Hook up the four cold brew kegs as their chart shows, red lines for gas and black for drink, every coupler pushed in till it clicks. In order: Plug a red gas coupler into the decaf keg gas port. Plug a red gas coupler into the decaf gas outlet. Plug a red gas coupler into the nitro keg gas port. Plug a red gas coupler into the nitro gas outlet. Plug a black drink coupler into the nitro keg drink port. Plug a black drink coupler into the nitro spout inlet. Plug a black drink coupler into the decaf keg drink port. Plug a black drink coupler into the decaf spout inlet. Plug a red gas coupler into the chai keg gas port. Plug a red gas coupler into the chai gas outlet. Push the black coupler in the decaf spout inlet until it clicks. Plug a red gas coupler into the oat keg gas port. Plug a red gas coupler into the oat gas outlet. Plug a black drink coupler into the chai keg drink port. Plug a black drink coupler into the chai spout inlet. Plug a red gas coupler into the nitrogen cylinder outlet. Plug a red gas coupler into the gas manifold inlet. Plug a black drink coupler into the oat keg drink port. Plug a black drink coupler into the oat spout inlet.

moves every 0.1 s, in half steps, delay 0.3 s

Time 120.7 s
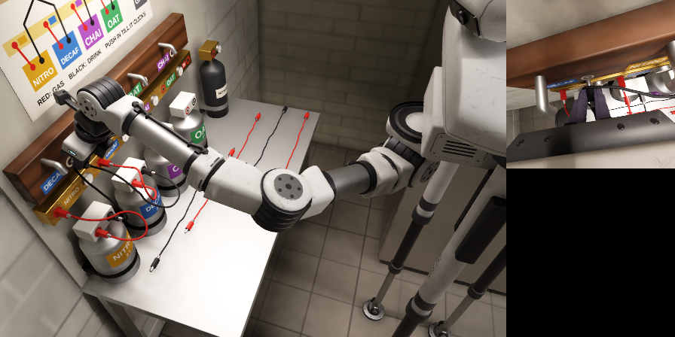C547 R397650396448584517533502594014e505633354

R489498505
R493498503500500503500
R497498500
R501498498
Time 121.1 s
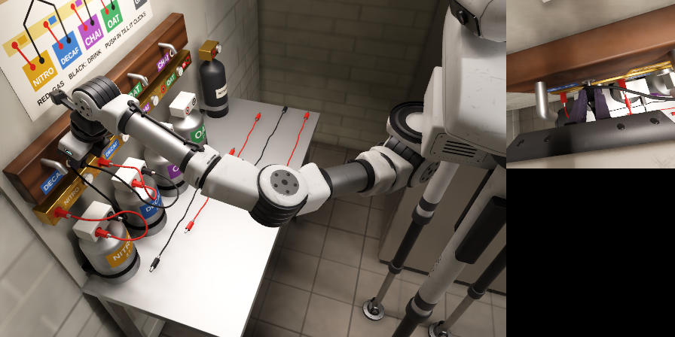C547 R395651396449584516533501594014e503633356

hold
hold
hold
hold
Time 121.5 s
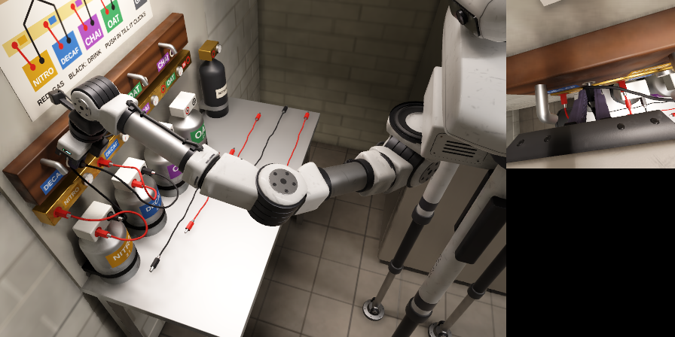C547 R394651396448584517533502594014e503633356

R500498500500500500514
hold
hold
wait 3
R503502500
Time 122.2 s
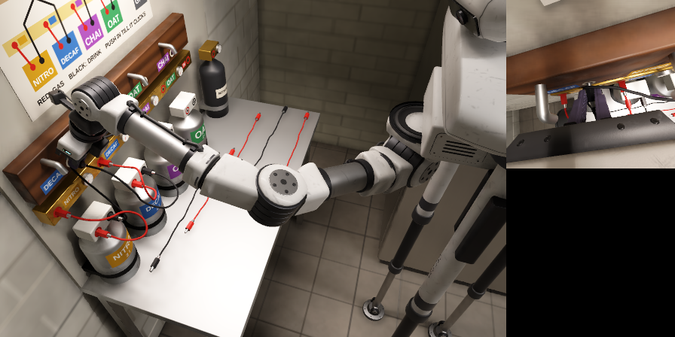C547 R394651396448584517533502594028e503633356

R510506497503498500500
R511506495503498500472e508498486
hold
hold
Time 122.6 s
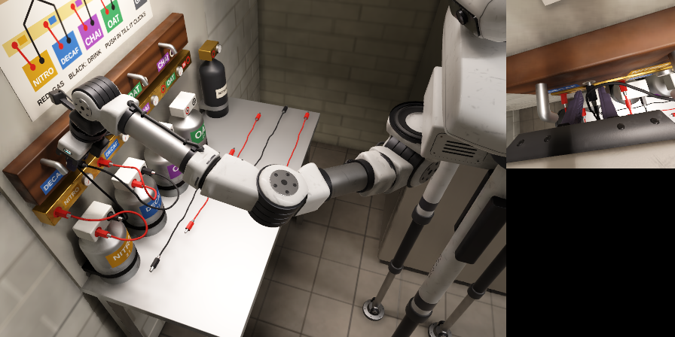C547 R395651396448584517532501595028e504633355

hold
hold
hold
hold
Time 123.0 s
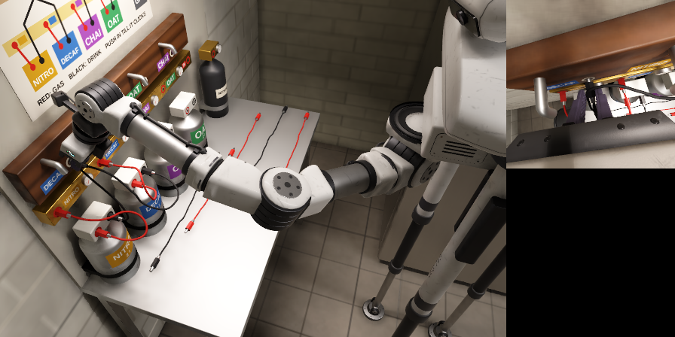C547 R396651395448584517532501595017e505633354

hold
R499504504
hold
hold
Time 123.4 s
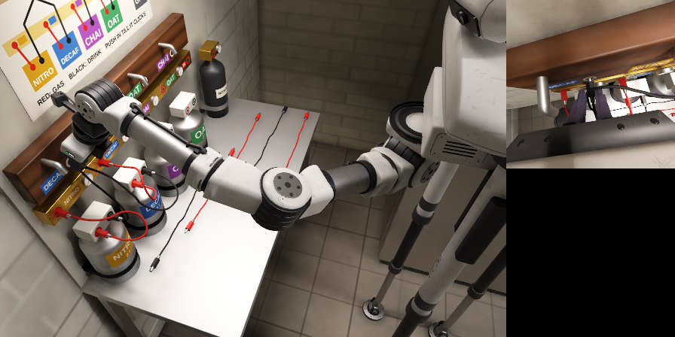C547 R396651395448584516531501595017e505633353

R498504506501502498500
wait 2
R494500505497496490500
R491496506494492484500
R484496508
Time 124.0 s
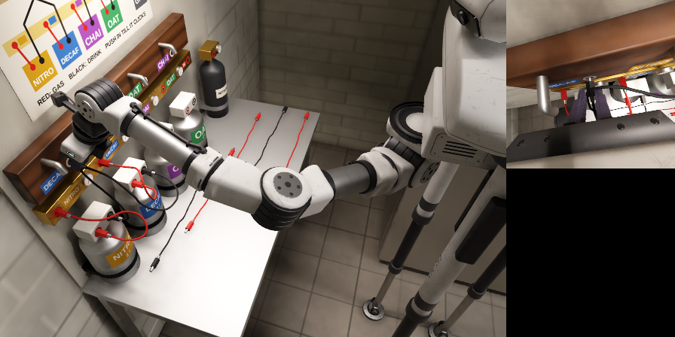C547 R396651395448584516531501595016e505633354

R479498509498498496500
R479500509
R480502511500500503500
hold
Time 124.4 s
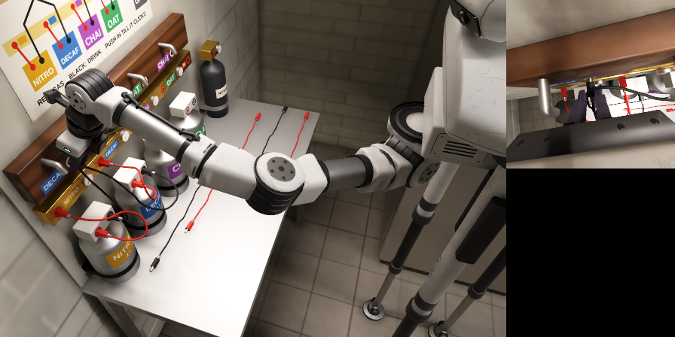C547 R395650395455589512527501596016e501630362

R491508506
R502508501
R511508498
R511508498
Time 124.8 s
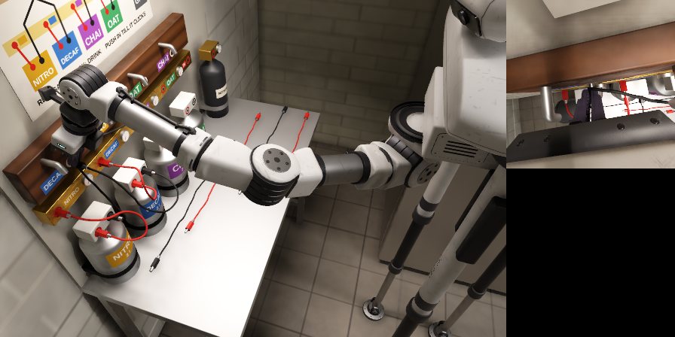C547 R394649396455589511527502596004e500629364

hold
hold
hold
hold
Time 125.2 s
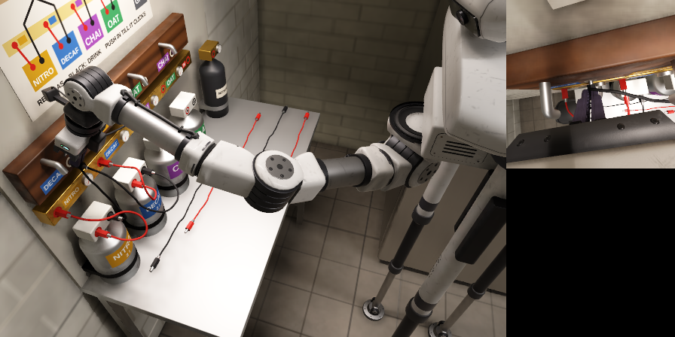C547 R395650395454588511527502596004e502630361

hold
hold
hold
hold
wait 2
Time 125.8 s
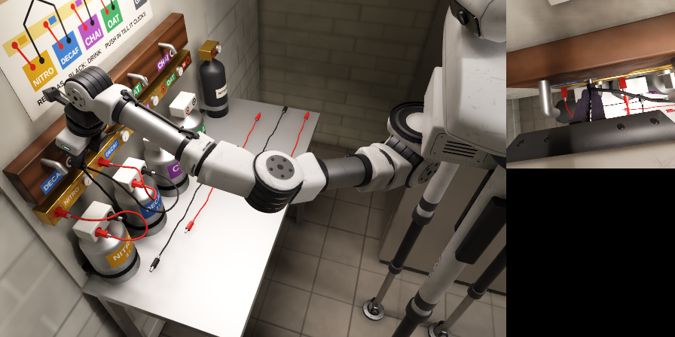C547 R396650395455588511527502596004e502630361

R495506504502500501524
hold
hold
hold
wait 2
